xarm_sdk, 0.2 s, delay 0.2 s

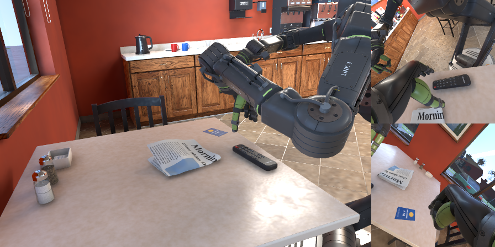R 473 -1 158, 23 28 -93, 60 71 37, 0, tips 21 44 80, 18 48 125, 6 44 75, -10 40 66, -22 39 60. L 306 260 129, -2 -4 -100, 29 96 -4, 85, tips 15 4 124, 21 -95 127, 4 -98 125, -12 -99 122, -27 -99 105. Camera 108 993 393, 45 -83 -33, -89 -45 -6
right.set_servo_cartesian([472.6, -1.3, 157.9, 158.5, -0.2, 140.2])
right.set_gripper_position(0)
right.move_thumb(21.1, 44.2, 80.4)
right.move_index(17.6, 47.9, 124.6)
right.move_middle(6.1, 43.6, 74.7)
right.move_ring(-9.8, 39.9, 66.5)
right.move_little(-22.2, 38.8, 59.6)
left.set_servo_cartesian([305.8, 260.5, 129.0, -177.7, -0.3, 163.1])
left.set_gripper_position(752)
left.move_thumb(15.3, 3.8, 124.5)
left.move_index(20.5, -94.5, 127.4)
left.move_middle(3.9, -97.7, 125.4)
left.move_ring(-12.4, -98.6, 121.5)
left.move_little(-27.2, -98.6, 105.3)

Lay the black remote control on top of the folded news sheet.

right.set_servo_cartesian([472.8, -1.3, 157.6, 158.4, -0.2, 140.2])
right.move_thumb(21.3, 45.0, 81.1)
right.move_index(17.2, 48.8, 124.5)
right.move_middle(6.0, 43.0, 74.2)
right.move_ring(-9.7, 39.9, 66.4)
right.move_little(-22.2, 38.8, 59.5)
left.set_servo_cartesian([287.2, 238.5, 118.3, -176.9, 0.0, 146.1])
left.set_gripper_position(683)
left.move_thumb(15.3, -3.2, 125.5)
left.move_index(20.5, -98.7, 125.7)
left.move_middle(3.9, -95.7, 125.3)
left.move_ring(-12.4, -97.4, 121.6)
left.move_little(-28.2, -97.6, 105.3)
